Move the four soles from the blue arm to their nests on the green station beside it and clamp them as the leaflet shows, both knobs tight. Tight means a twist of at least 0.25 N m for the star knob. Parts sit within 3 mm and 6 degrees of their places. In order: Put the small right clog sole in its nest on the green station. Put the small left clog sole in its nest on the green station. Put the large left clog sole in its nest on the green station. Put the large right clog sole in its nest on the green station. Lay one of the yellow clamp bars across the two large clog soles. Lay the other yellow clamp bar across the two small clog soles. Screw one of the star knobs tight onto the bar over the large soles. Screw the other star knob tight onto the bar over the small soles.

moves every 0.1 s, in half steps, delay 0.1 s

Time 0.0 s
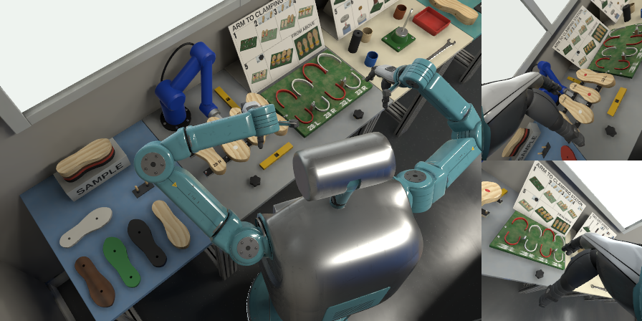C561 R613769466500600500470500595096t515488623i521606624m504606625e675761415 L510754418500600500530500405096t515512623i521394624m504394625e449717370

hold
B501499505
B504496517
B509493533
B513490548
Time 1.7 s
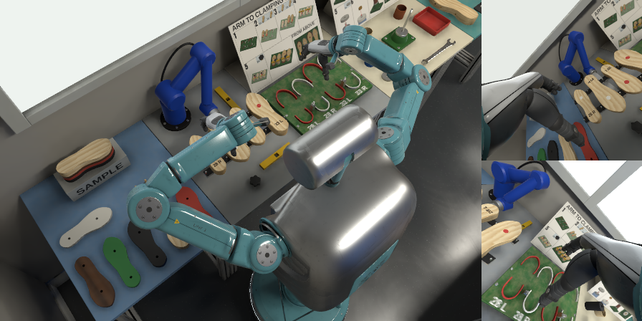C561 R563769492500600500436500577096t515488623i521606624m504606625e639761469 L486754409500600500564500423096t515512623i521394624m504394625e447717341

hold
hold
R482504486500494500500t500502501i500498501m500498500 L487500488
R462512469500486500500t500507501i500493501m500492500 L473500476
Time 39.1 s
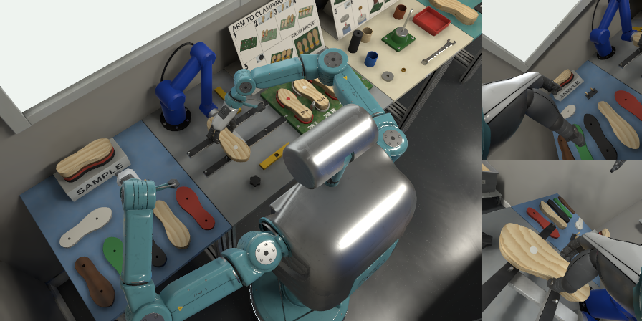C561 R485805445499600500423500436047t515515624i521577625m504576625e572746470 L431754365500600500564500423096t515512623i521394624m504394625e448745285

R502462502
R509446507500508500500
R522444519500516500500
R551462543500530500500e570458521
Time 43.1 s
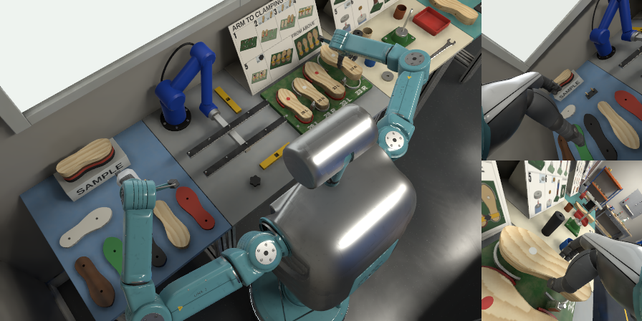C561 R606815538499600501577500564047t515515624i521577625m504576625e637748471 L431754365500600500564500423096t515512623i521394624m504394625e448745285

R502532500
R500534500502500500500
R500528500
R500522500m500491498
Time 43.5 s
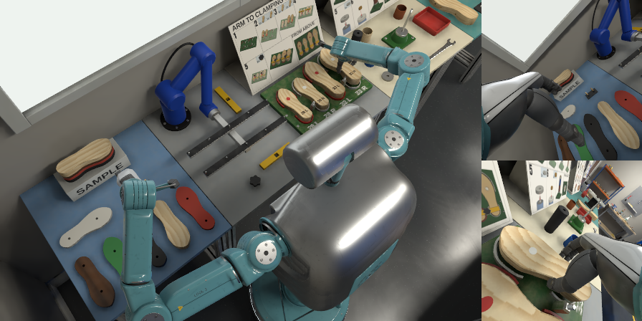C561 R606821538497600504577500564047t515515624i521577625m504576625e637750470 L431754365500600500564500423096t515512623i521394624m504394625e448745285

R500516500
R500512500
R500508500
hold
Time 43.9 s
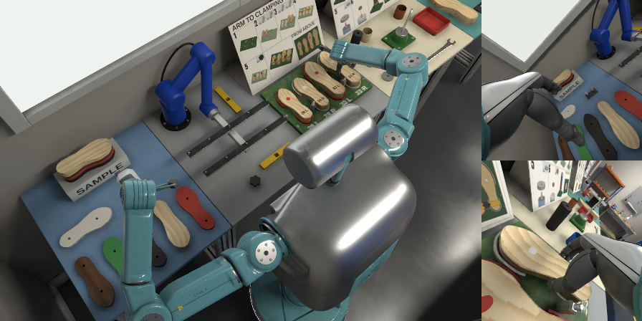C561 R606825538497600504577500564047t515515624i520577625m504576625e637751471 L431754365500600500564500423096t515512623i521394624m504394625e448745285

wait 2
R500500500t501514498i500491498m500495499
R500502500t500499500i500499500m500499500
Ri500501500m500501500
Rt500499500i500502500m500502500
Rt500499500i500502500m500503500
R500496500t500498500i500503500m500503500
R500482500t500495500i500505500m500505500
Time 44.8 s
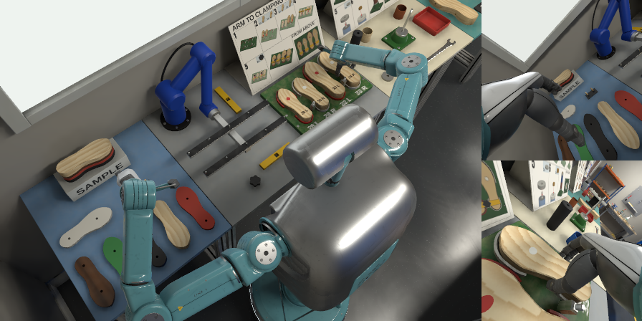C561 R606825538497600504577500564052t515513624i521580625m504579625e636751471 L431754365500600500564500423096t515512623i521394624m504394625e448745285

R500464500t500497500i500503500
R500446500
R500430498
R500420498
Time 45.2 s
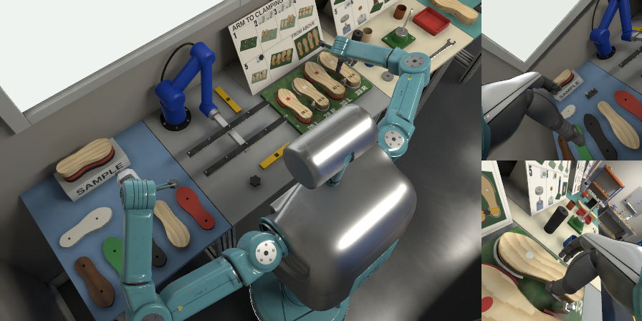C561 R606818538497600504577500564060t515509624i521583625m504583625e638750470 L431754365500600500564500423096t515512623i521394624m504394625e448745285

R500420500t500501500e511478493
R500432500500500500500e509476495
R502450500
R500474500
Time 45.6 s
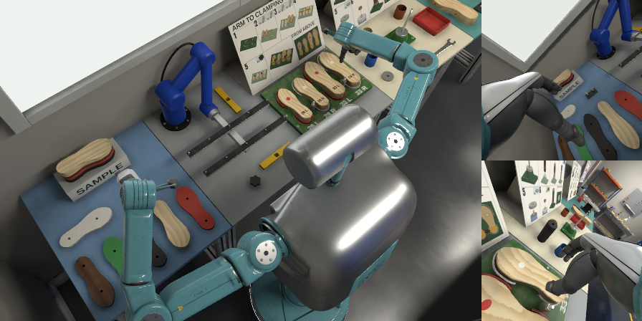C561 R606802538497600504577500564059t515510624i521583625m504584625e641746468 L431754365500600500564500423096t515512623i521394624m504394625e448745285

hold
hold
hold
B502503504
